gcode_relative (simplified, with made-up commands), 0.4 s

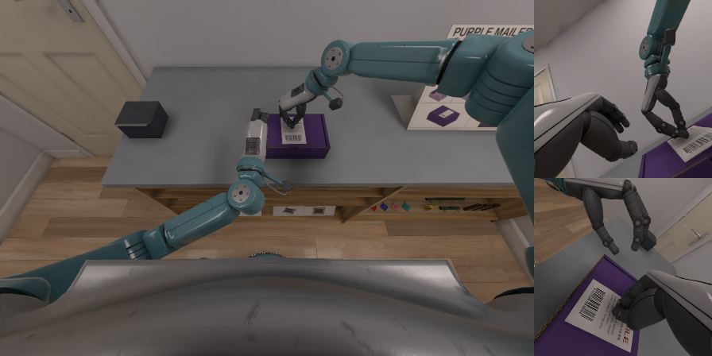R 577 -81 838, 0 -10 -99, 17 98 -10, 0, tips 12 45 122, 21 44 123, 3 48 123. L 514 7 894, 84 -15 -53, -54 -7 -84, 26, tips 15 -26 124, 21 -67 125, 4 -67 125. Base. Head 0 63. Camera 157 0 1277, 45 0 -89, 0 -100 0

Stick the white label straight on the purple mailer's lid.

T1 G91 G1 X-31.3 Y0.5 Z5.7 A0.2 B0.3 C-0.6 S0.0
T1 M100 (thumb) 0.4 1.0 1.0
T2 G91 G1 X16.1 Y66.8 Z21.4 A0.0 B0.0 C0.0 S26.5
